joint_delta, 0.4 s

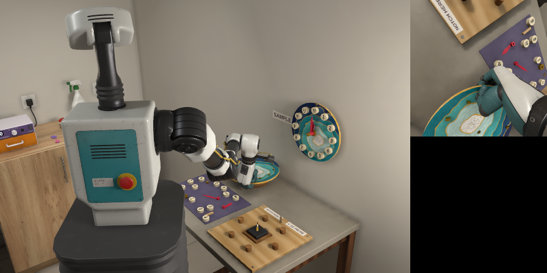R joints 39 17 47 18 -82 -152, 551 -428 833, 53 -34 -77, -55 55 -62, 0, tips 21 43 80, 20 37 110, 5 39 112, -11 46 116, -22 38 61. Torso joints 439. Base. Camera -921 -240 1729, 91 1 -41, -1 -100 -4

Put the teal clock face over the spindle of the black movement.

R489505542505480511500t500501501i499489487m500486483r500496498l500500501 B500500500
